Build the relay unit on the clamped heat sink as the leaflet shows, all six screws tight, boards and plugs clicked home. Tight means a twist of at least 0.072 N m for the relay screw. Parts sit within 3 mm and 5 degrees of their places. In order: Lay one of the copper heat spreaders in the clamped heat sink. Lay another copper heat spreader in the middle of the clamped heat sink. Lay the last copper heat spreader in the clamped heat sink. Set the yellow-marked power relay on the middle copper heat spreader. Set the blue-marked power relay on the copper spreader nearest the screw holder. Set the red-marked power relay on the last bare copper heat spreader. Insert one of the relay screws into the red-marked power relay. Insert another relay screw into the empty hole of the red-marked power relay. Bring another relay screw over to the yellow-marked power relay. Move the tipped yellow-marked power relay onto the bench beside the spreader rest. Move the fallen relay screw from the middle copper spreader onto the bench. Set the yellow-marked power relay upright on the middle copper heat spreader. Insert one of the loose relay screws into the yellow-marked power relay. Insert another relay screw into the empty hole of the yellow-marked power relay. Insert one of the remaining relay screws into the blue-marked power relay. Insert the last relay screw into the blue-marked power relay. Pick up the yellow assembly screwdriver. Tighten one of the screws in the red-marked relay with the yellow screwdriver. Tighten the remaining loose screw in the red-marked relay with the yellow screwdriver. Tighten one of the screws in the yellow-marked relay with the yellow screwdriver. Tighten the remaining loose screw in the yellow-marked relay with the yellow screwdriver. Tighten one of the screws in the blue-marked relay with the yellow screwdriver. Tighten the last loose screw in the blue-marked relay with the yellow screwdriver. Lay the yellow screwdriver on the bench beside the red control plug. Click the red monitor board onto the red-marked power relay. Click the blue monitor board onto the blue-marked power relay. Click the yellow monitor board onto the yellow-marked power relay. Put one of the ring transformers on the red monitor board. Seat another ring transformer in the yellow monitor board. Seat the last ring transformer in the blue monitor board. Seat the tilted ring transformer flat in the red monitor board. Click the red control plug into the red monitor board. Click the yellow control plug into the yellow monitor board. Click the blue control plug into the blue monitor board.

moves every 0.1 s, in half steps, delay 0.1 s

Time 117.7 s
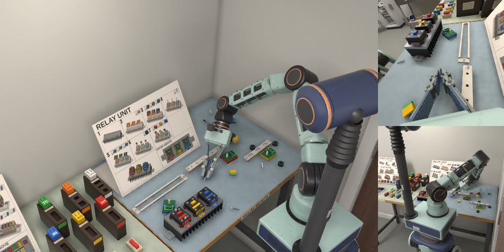C540 R529839575472565429407500537008e606737591

R491462492511514496500
R486456477520530490500
R482462466530546481500
R479470459533554476500
R479476459532556474500
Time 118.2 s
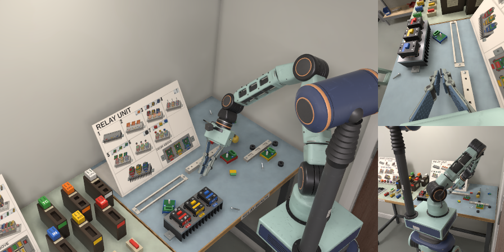C540 R526830570463579451420500560008e609718580

R479478461526554470500
R483480464523552468500
R481480464519550467500
R481478464514546468500e441464403
R483480464510546467500e449480425
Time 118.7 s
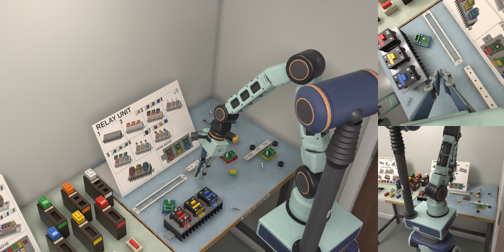C540 R521825559473596488458500591008e593693546

R484480464509548465500e447492439
R483480462507550463500
R481478460504554460500
R482480456500556459500
R482480456495556460500
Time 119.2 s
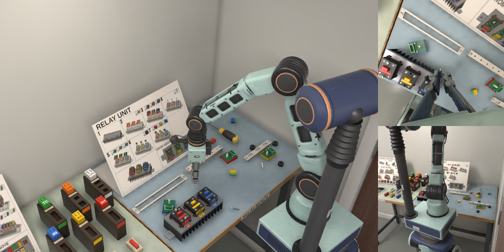C540 R516819549505600500504500600008e579691531

R481478453490554459500
R481478453485554460500
R481480453483556464500
R482482454478554467500
R483488460477548471500
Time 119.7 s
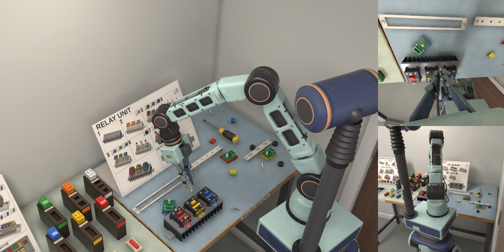C540 R511812537535591478553500585008e560702534

R487504471481536480500
R491516482488522489500
R498512491495510495500
R500504498498504500500
hold
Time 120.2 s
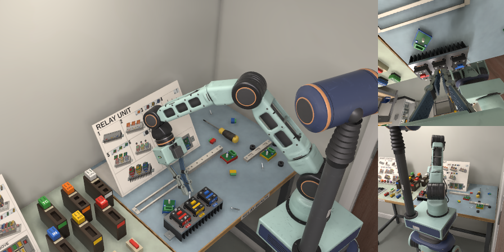C540 R509814531540582460571499570008e553710539

hold
hold
R498506498
R498512498
R498516498
R500514498
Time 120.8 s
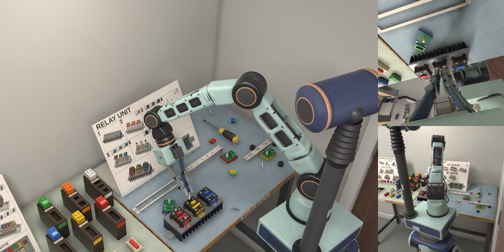C540 R509815531539582459572500570008e553711539

hold
hold
R500500500
R500496500
hold
R500500500
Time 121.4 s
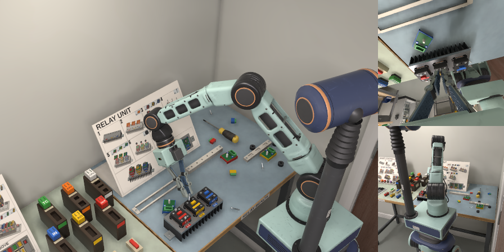C540 R509816531540582459571500570008e552711539

R500506500
R500510498
R500508498
hold
R500508500
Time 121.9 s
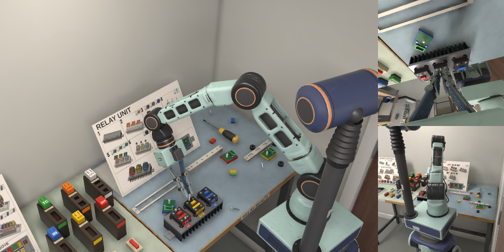C540 R509816530539582459571500570008e552711539

hold
hold
R500502500500500500500
R498496500
R500496502495500495500
R500496502491500492500
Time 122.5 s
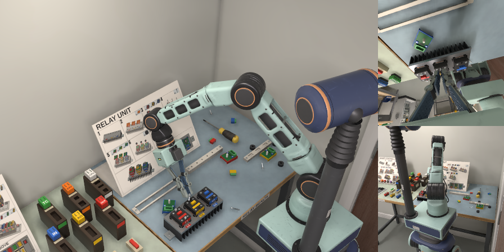C540 R509815530540582459571500570008e552711540

R499502504493500493500
R500504502495500495500
R500508500
R502512498
hold
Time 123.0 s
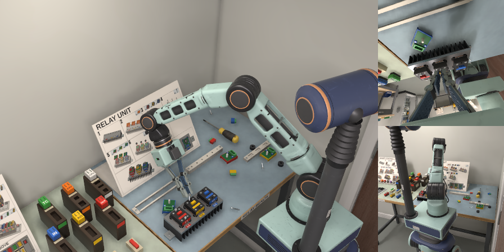C540 R509816531544577454572500570008e549716542

hold
hold
R498514500
R498526502
R498520502
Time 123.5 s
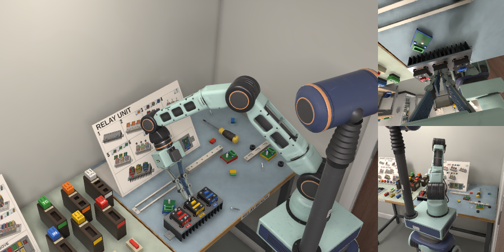C540 R509819531544577455571500570008e549716542

hold
hold
R500500500500500500514
hold
hold
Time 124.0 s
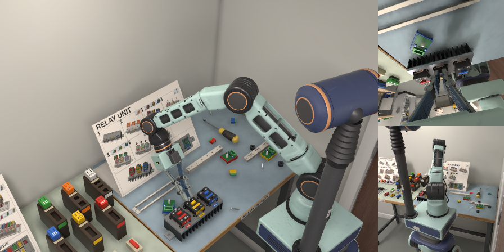C540 R508819530544577454572501570015e548718543

R500496492492502498500
R498490491494502499500
R499494496498500500491
hold
R500500500
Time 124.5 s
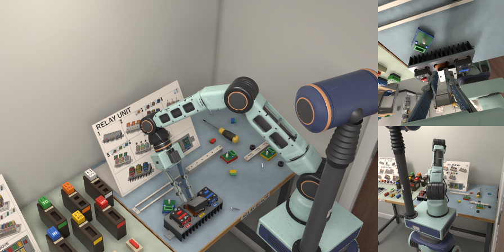C540 R508819530544576453572502570015e548718543

hold
hold
hold
hold
R500474500500498500540
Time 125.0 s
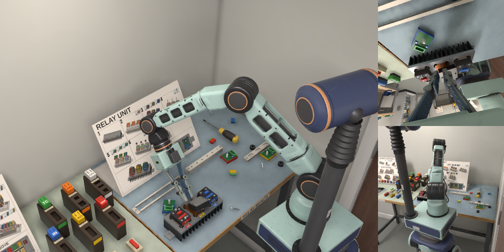C540 R508819530544576453572502570013e548718543

R500450498500494502540
R499434496497478506540
R500438492495460507500
R500460490490450508500
R500486490488446508500
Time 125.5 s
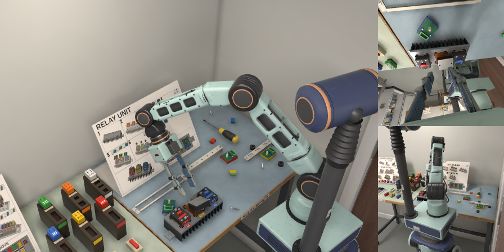C540 R508806528550577461555507583053e550713540

R500502490486444508500
R498504489487444506500
R500502490487442504500
R500504490485442503500
R502504490485444501500
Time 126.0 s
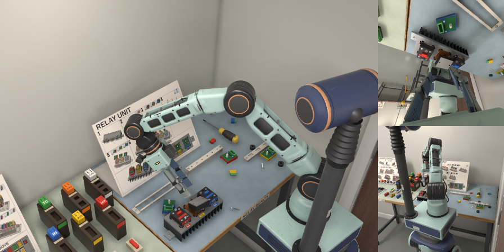C540 R508805526561577481504521598053e546716535

R500504490486444499500
R500504490487444495500
R500506490487444493500
R502508492487446493500
R505512493487450493500
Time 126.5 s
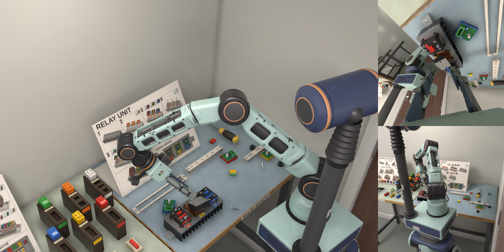C540 R508807523567574506456534583053e541719530

R511522496491462494500
R514528501496478497500
R510520502
hold
hold
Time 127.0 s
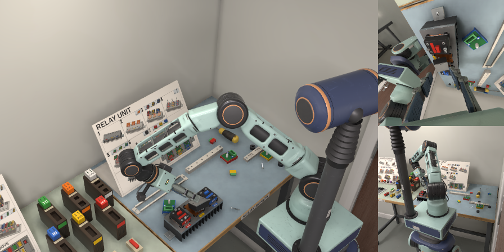C540 R511812523567572518439540568053e539721527

hold
hold
R510512502502500502500
R518526503503498505500
R524534505503498505500
R522534504
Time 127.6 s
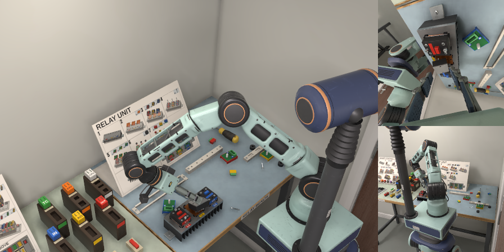C540 R513815523565573520437538568053e540719528

R515528505
R511520504
R506510501
hold
hold
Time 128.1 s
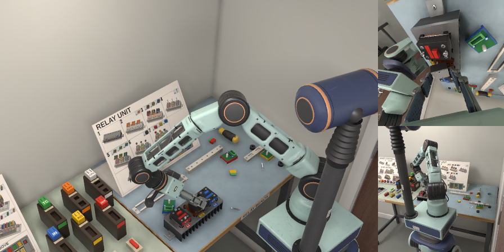C540 R516821524565573520437537568053e540719529

R500500500500500500481
hold
hold
hold
hold
hold
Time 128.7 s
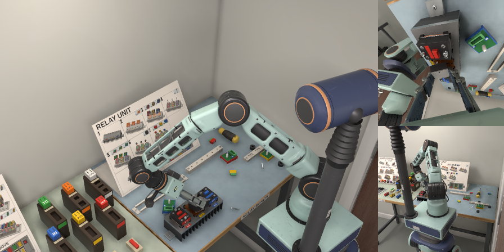C540 R516821524565573520437537568044e540719529

hold
hold
R498476498
R495450495
R496424497
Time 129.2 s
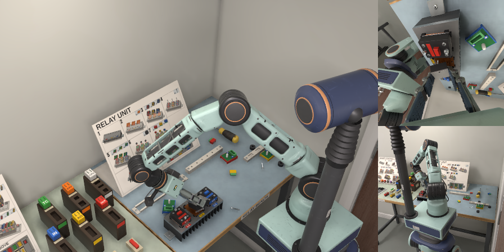C540 R516818524565573520437537568044e541719528

R499410504497498504500
R506410522488494512500
R514426541477492524500
R521470561466490536500
R522518574459488545500
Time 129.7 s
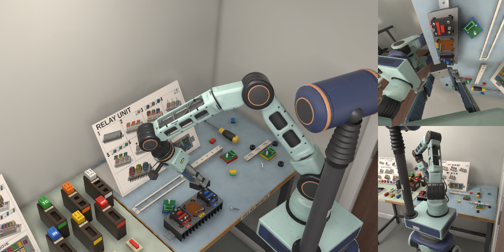C540 R518797530553584513429535561044e556704530

R523546580454488548500
R523554580454490548500
R523558580454492550500
R525558582454496548500
R526558585454498548500
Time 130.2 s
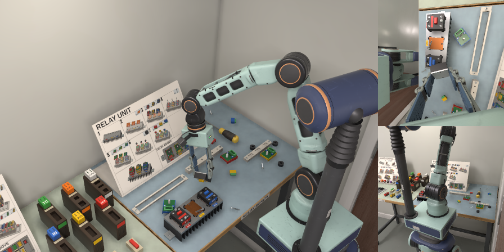C540 R524810551512596476411521540044e583694544

R527558583452500546500
R524556576453502542500
R523558570458504539500
R517552548470504527500
R509542526483502515500
